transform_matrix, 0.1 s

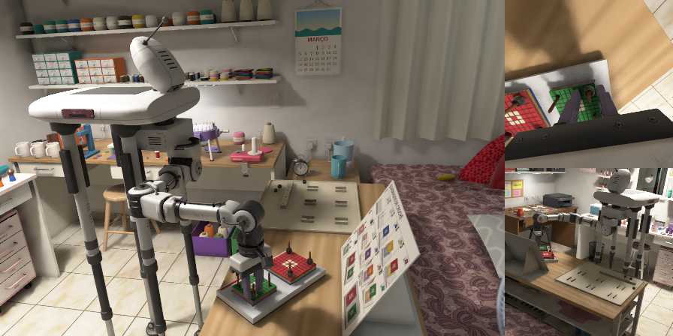R 641 -434 65, 0 -1 -100, -51 -86 1, 33. Base. Camera 923 -1232 723, -30 89 -34, 95 30 -5
matrix: 0.860 -0.510 0.001 0.641 -0.510 -0.860 -0.008 -0.434 0.005 0.006 -1.000 0.065; gripper: 0.033
base: 0.000 0.000 0.000

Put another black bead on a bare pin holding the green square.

matrix: 0.860 -0.510 0.002 0.640 -0.510 -0.860 -0.009 -0.427 0.006 0.007 -1.000 0.098
